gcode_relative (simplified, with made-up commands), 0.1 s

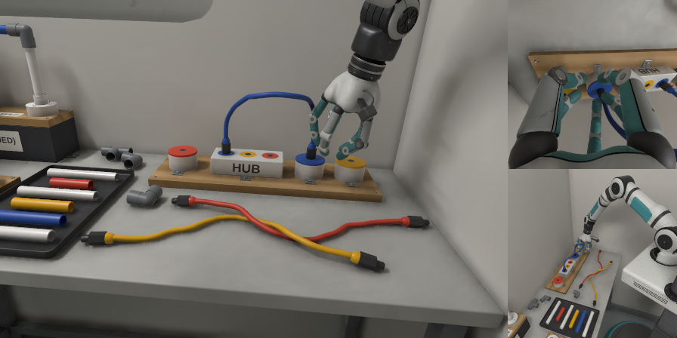R 677 -38 109, 8 26 -96, 46 85 27, 39, tips 0 -27 147, 25 -8 146, 11 25 147, -9 27 146, -26 -9 147. Base. Camera 42 -190 321, 82 42 -39, 47 -88 4

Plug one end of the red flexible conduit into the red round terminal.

G91 G1 X-6.4 Y2.5 Z-1.0 A0.8 B1.5 C-3.7 S37.0
M100 (ring) -3.2 0.0 0.7
